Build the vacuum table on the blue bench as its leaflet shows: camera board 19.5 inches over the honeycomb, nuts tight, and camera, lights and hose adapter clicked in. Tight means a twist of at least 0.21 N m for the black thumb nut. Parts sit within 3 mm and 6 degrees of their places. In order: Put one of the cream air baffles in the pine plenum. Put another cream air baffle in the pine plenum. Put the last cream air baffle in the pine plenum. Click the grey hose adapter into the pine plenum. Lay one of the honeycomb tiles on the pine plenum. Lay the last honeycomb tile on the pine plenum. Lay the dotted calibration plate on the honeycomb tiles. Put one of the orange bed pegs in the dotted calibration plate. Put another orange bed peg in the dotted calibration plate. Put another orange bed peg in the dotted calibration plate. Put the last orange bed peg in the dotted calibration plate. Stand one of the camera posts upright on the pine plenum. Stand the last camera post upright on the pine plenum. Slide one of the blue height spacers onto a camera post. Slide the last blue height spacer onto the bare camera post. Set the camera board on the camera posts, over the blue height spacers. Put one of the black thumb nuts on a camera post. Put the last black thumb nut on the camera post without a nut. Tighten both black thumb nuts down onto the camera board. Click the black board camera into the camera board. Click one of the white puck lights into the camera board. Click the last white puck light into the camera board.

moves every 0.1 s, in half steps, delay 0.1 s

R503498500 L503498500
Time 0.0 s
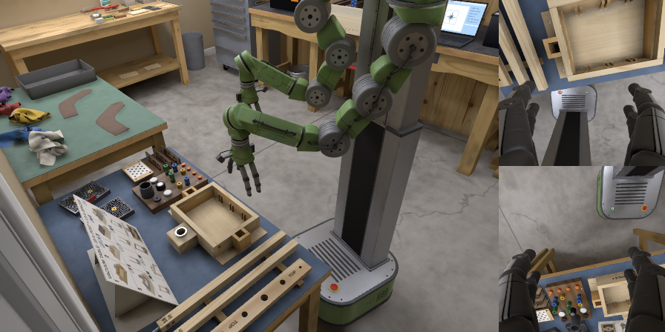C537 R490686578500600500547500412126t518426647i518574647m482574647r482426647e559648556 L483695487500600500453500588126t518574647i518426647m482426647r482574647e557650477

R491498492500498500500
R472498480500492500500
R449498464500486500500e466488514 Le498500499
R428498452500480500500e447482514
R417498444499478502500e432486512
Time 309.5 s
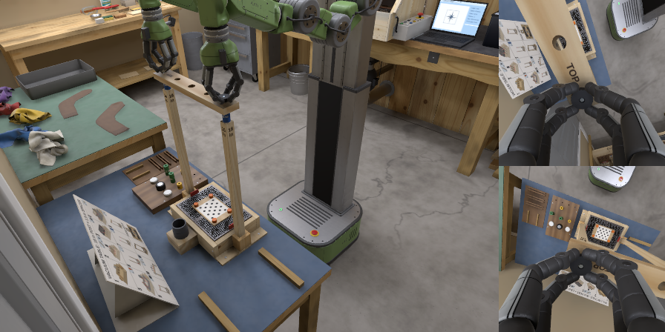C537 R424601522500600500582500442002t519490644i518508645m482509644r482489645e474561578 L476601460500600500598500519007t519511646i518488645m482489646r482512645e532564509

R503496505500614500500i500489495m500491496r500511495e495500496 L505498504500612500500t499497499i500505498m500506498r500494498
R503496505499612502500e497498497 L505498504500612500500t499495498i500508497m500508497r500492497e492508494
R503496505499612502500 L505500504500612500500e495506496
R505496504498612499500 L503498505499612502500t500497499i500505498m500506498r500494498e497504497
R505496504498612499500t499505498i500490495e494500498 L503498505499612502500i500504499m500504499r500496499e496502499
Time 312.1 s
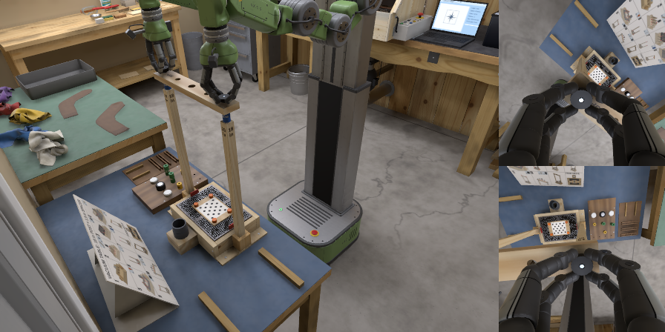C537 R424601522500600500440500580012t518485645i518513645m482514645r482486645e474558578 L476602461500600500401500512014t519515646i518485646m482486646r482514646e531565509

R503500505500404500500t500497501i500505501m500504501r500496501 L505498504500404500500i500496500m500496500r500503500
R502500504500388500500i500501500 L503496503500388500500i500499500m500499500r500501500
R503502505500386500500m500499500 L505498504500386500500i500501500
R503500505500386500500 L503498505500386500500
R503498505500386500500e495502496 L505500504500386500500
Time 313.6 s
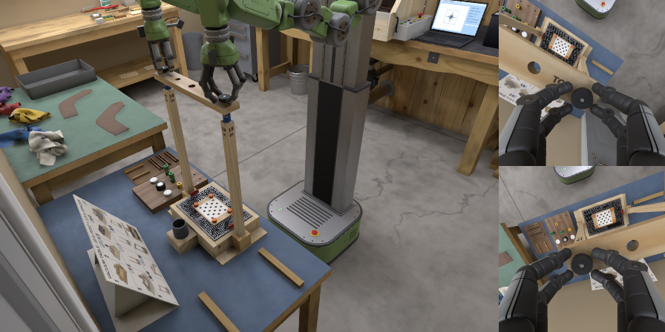C537 R424601523500600500550500414027t519478647i518522647m482521647r482479647e473564577 L476602461500600500597500477026t518521646i518479646m482479647r482521646e532562510

R502498504500386500500e497498497 L503498505500384500500e495500496
R503500505499386502500e498492499 L503498505500386500500e495502496
R505498504499386502500 L505498504500386500500e495500496
R505500507500384500500e495506496 L505500504500386500500e495500496
R505498504500384500500e497498497 L503498503500386500500e495500496
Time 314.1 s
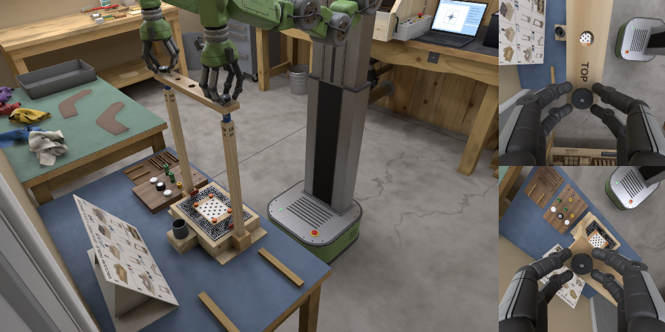C537 R424601522500600500600500504027t519478647i518522647m482521647r482479647e473564577 L476602461500600500565500576026t518521646i518479646m482479647r482521646e532562510

R502498504499386502500e497498497 L502498504500386500500e495500496
R502500504500386500500 L503500505500384500500e497502497
R503498505500386500500e497500495 L503498505499386502500e497500497
R505498504499386502500 L503498503499386502500e497496497
R505498504499394502500e497510495 L505498504500394500500e497494497
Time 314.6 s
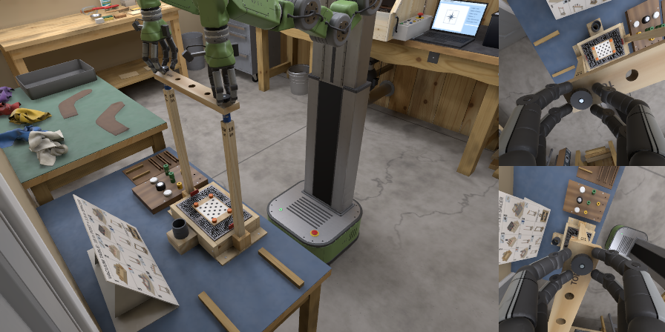C537 R424601522501600500542500591027t519478647i518522647m482521647r482479647e473564577 L476602461500600500463500593026t518521646i518479646m482479647r482521646e532562510

R503500505500434500500 L503498505500434500500
R503496505500476500500 L503496503500476500500
hold
hold
Rt500504500i500497500m500497500r500504500 L503498505t500498500i500502500m500503500r500498500
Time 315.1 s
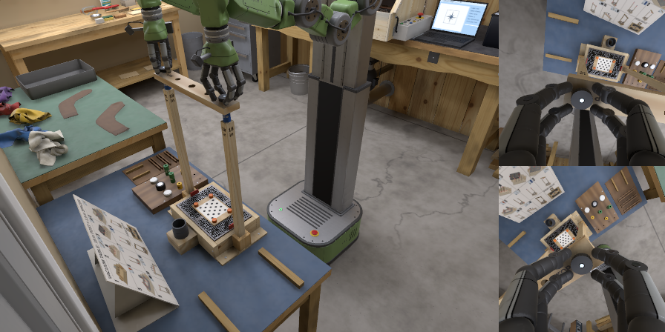C537 R424601522500600500491500600027t519478647i518522647m482521647r482479647e473565577 L476602461500600501422500563026t518521646i518479646m482479647r482521646e533560510

R505500504500502500500t500507500i500495500m500494500r500506500 Lt500496500i500505500m500505500r500496500
Ri500495500 L503498505500502500500m500505500
R505498504500502500500t500505500i500495500m500494500r500506500 Lt500496500i500505500m500505500r500496500
R502498504t500503499i500498499m500498499r500503499 L503498505500502500500t500496500i500504500m500504500r500496500
R502498504499506502500t500507497i500492497m500492497r500509497 L503500505500506500500t500496500m500503500r500496500
R503498505499524502500t500501500i500497500m500499500r500501500 L505500504500524500500t500497499i500506498m500506498r500495499
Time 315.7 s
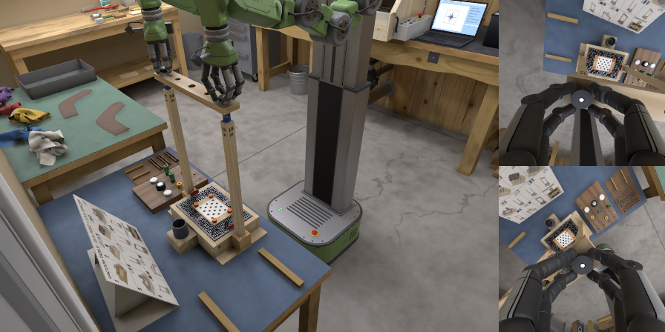C537 R424601522500600500493500600014t519486647i518516647m482515647r482486647e473565577 L476601461500600501423500564015t518516646i518485647m482485647r482516646e533560510

R505498504500546500500 L505498504499546502500t500489495i500518492m500518492r500483493
R505498504500574500500t500501500i500499500m500498500r500502500 L505498504499574502500t500487494i500522490m500521490r500480491e491522492
R505500504500598500500t500506497i500494497m500492497r500507497 L502498504500598500500t500489495i500518492m500516492r500484492
R505500504500610500500t500499500i500500501m500499500r500499500 L502496504500610500500t500489496i500519492m500514494r500487494
R505498504500612500500i500500501 L502496507500612500500t499488495i500519491m500514494r500487494e494506495
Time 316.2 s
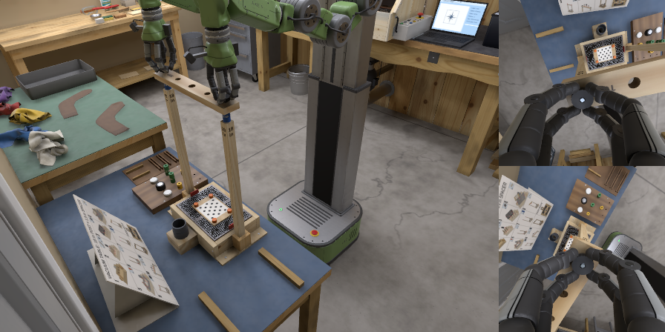C537 R424601522500600500546500589008t519489646i518513646m482513647r482488646e474562578 L476602461500600500468500595007t519512645i518489645m482492644r482508644e532564509

R505498504498612499500i500501501r500497501 L502496507500612500500i500520491m500515493r500486494
R506500505497612500500r500498501 L502496507500612500500t499490495i500519491m500516492
R505500504500612500500t499499500e493530489 L503496505500612500500t499493497i500515493m500512494r500489495e496498499
R503500503500612500500 L503496505500612500500t499495498i500511496m500509496r500492497e500488500
R503500503500612500500e494514495 L502496504500612500500t499497499i500508497m500506498r500494498e500492500
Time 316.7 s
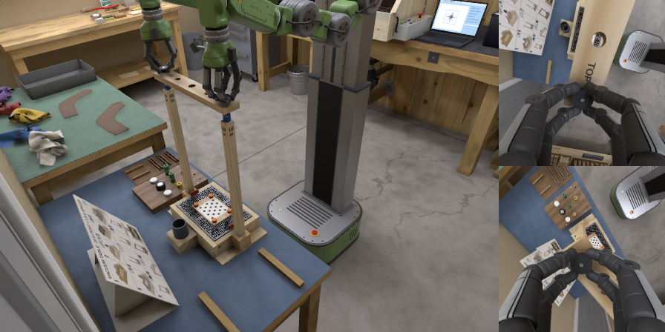C537 R424601522500600500600500503013t519485647i518514647m482513647r482486647e474559578 L476602461500600500567500574004t519510645i518490645m482492645r482509644e531566509

R505498504500612500500r500501499e492516494 L503498505500612500500t499498499i500506497m500504498r500496498e497496497
R505500507500612500500t500502499e494512495 L503498505500614500500t499499499i500505498m500502499r500497499e497496497
R503498505498614499500t500503499e495502496 L503498505500614500500t499499500i500503499m500501500r500499500e495496496
R503500505498614499500i500499500e494500498 L505498504500612500500t499499500i500503499r500498499e497496497
R503498505500612500500e495500496 L505498504500612500500t499497499i500505498m500503499r500495498e497496497
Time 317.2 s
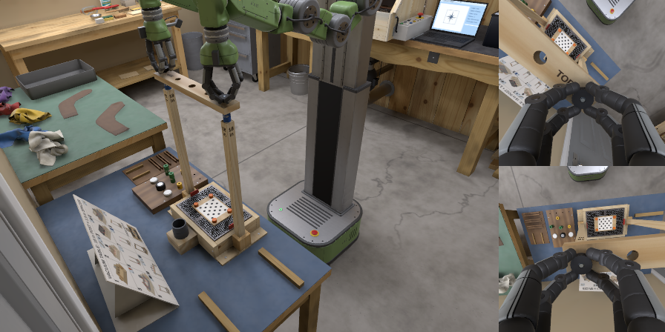C537 R424601522500600500550500414013t518485647i518514647m482514647r482487646e474561578 L476602461500600500597500477007t519512645i518489646m482492645r482511645e532564509

R505498504500612500500t501502500r500500501e495500496 L505498504500612500500t499498499i500505498r500496498e497496497
R505500504500612500500t501502500e495500496 L505498504500612500500t499499499i500503498m500501499r500498499e497496497
R503500505500612500500m500499499e497498497 L503498505500614500500t499500500i500502499m500500499r500499500
R502500504500612500500e497500497 L503498505500612500500e494508495
R502498504499612502500e495502496 L503498503500612500500t499497499i500506498m500503499r500495498e495498496
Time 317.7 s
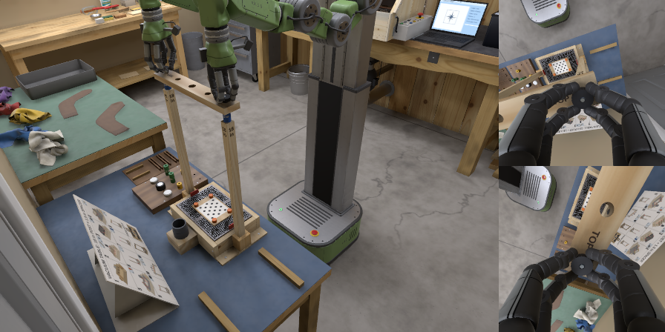C537 R424602522500600500449500414010t519487647i518513647m482514647r482486647e474561578 L476602461500600500527500404008t519512645i518489646m482491645r482511645e532564509

R503498505499612502500t499500500e497502497 L503498503500612500500t499495498i500509497m500507498r500492497e495494496
R505498504498614499500m500499500e497502497 L503498505500612500500e495496496
R505498504498614499500t499500499m500498500r500501499e495502496 L503498505499612502500e497498497
R503498505500612500500e495500496 L503498505499614502500i500507498m500505498r500494498
R503500505500612500500e497498497 L505498504500614500500t500497499i500505498m500503498r500496498e494510495
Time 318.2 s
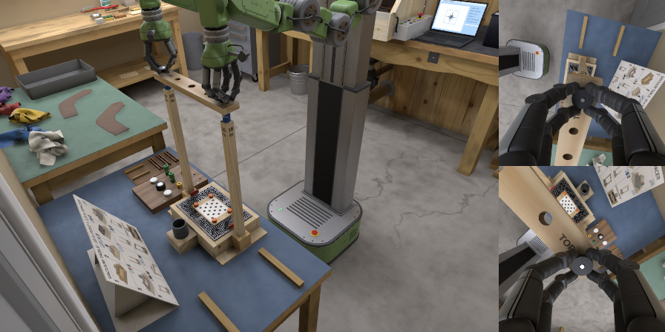C537 R424602522500600500400500504010t518487647i518513647m482515647r482486647e474561578 L476602461500600500429500430006t519512645i518489646m482492645r482511645e532563510

R503498503500612500500e498494499 L503498503500612500500t500498500i500504499m500502499r500497499e494500495
R503498503500604500500m500498499e498492499 L502498504500604500500t500499500i500503499m500501500r500498500e492516494
R503500505500566500500t501500501 L503498505500566500500i500503499
Rm500497499 Lt499500500i500502499m499500500r500499500
Ri500500499 Lt499501500i500502499
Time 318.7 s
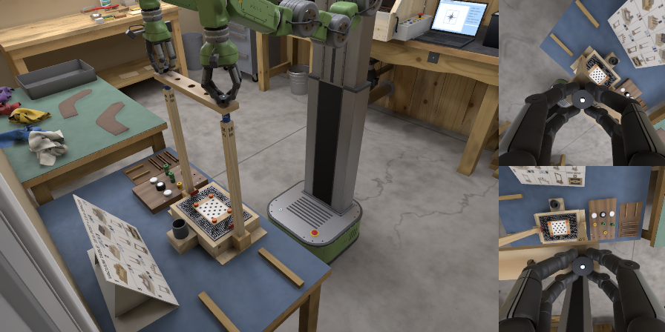C537 R424602522500600500442500582010t518487646i518513647m482514647r482487646e474560578 L476602461500600500401500515007t519512646i518488646m482491646r482511646e531566509

Li500501499m500499500r500500499
hold
Ri500501500 Li500501500r500501500
Rt499495500i500506500m500503499r500494500 Li500501500
Rt499492500i500510500m500507499r500490500 Li500501500r500500501
R505498504499494502500i500511500m500508499r500489500 L503498505500494500500t500501500i500499500r500501500
R505498504499484502500i500506500m500506500r500495500 L505498504500484500500t500502500i500498500m500498500r500502500
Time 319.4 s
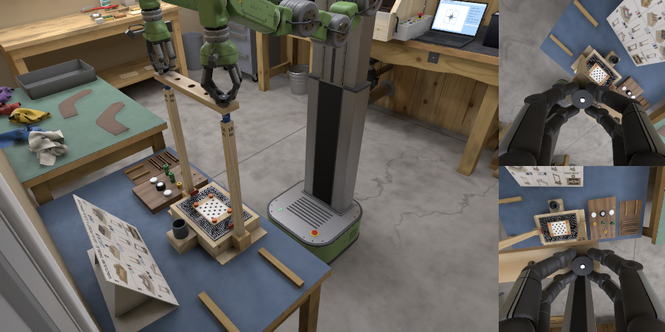C537 R424602522500600500443500582015t519485647i518516646m482515646r482485646e474560578 L476602461500600500401500515009t519513646i518488646m482490646r482512645e531566509

R502498504500458500500i500501501m500503501r500499501 L505498504499458502500t500503500i500497500m500497500r500503500
R502500504500420500500i500498501r500502501 L503498505499420502500t500503500i500496500m500496500r500504500
R503498505500394500500r500502500e490526490 L502500504500394500500t500507500i500493500m500492500r500508501
R503500505502386501500i500498500m500499500 L503498503500386500500t500506500m500492500e498482499
R502500504500386500500e495508493 L505498504500386500500t500503501m500494501r500505501e497494497
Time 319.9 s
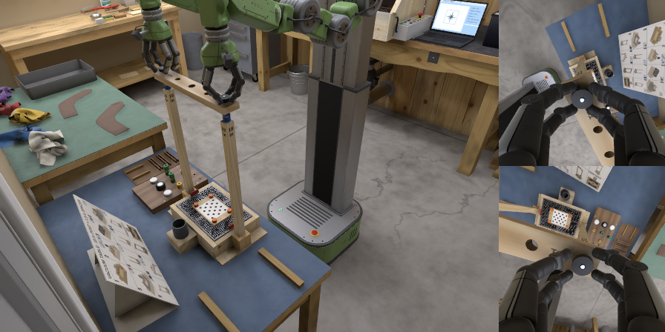C537 R424601522500600500408500539027t518479647i518522647m482522647r482479647e473563577 L476602461500600500408500461018t519517646i518483646m482485646r482516646e532563510

R505498504500386500500 L505498504500386500500e495498496
R505496504500386500500e497496497 L502498504500386500500e495500496
R505502504500386500500e498494499 L503500505500386500500e495502496
R503496505500386500500 L503498505500386500500e495498496
R505502507500386500500e497502497 L503500505500386500500e495502496
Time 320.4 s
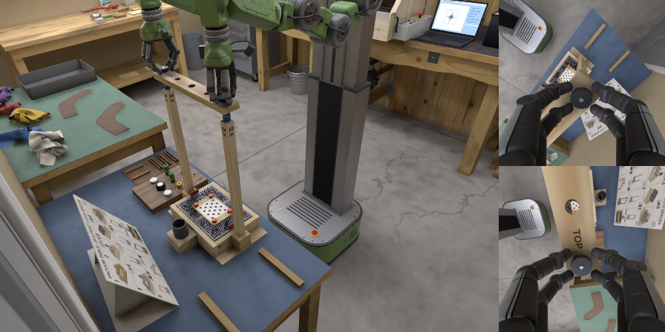C537 R424601522500600500416500445026t518479647i518521647m482521647r482479647e473564577 L476602461500600500481500402025t519521647i518479647m482479647r482521647e532562510

R502498504500386500500e498494499 L503496503500386500500e495502496
R502498504500386500500 L503498503500386500500e497498495
R503498505500386500500e497500497 L505500504500384500500e495500496
R503500505500386500500e498496499 L503498505500384500500e495502496
R505498504499386502500e497498497 L503498505500386500500e495500496
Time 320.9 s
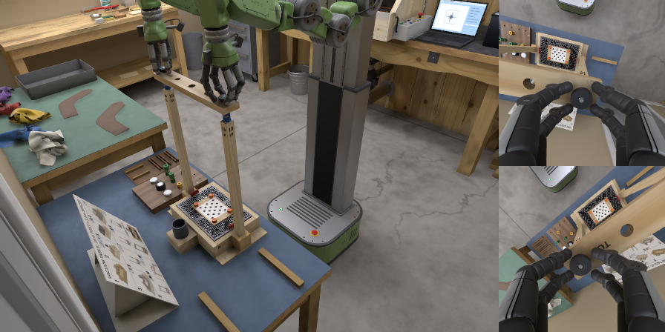C537 R424602522500600500520500402026t518479647i518521647m482521647r482479647e473565577 L476602461500600500585500447025t519520647i518479647m482479647r482521647e532562510

R505498504499384502500 L505500504500386500500e495500496
R505498504502384501500e497500495 L503498503500386500500e497502495
R503498505502386501500e497494497 L503498503500386500500e495502496
R503498505500386500500e497496497 L503498503499386502500e497500497
R503502505500386500500e497502497 L503500505500386500500e497502497
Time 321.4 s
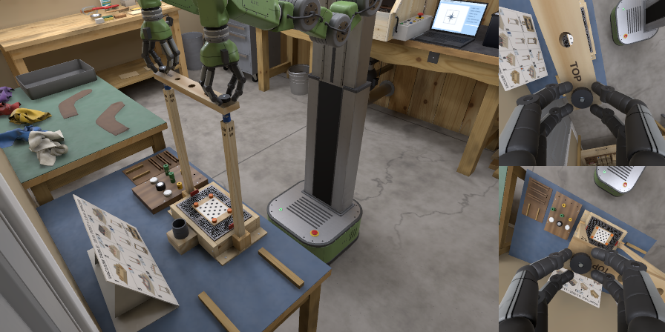C537 R424601522500600500596500472026t518479647i518521647m482521647r482479647e473564577 L476602461500600500586500550025t519520647i518479647m482479647r482521647e532562510

R503496503500386500500e497500497 L503496505500386500500e495502496
R505498504500386500500e495502496 L503498505500386500500e497502497
R503498505499386502500e497502497 L505498504500384500500e497500497
R503500505499386502500 L505498504500384500500e497496497
R503498505500386500500e495504496 L503498503500386500500e497500497
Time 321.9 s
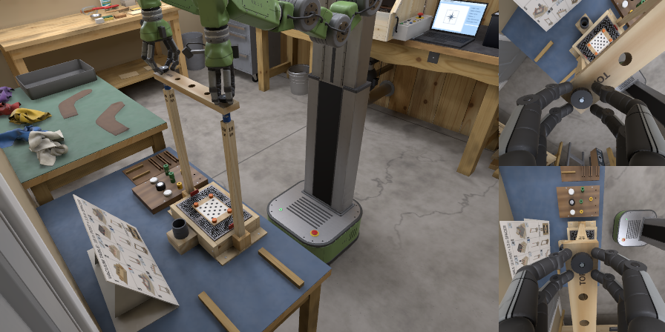C537 R424602522500600500569500572026t518479647i518521647m482521647r482479647e473564577 L476602461500600501495499600025t519520647i518479647m482479647r482521647e532562510

R505498504500384500500 L502498504500386500500
R503496503500410500500 L503498505500412500500e497492500
R503500505500458500500 L505500504498458499500
R503498505
hold
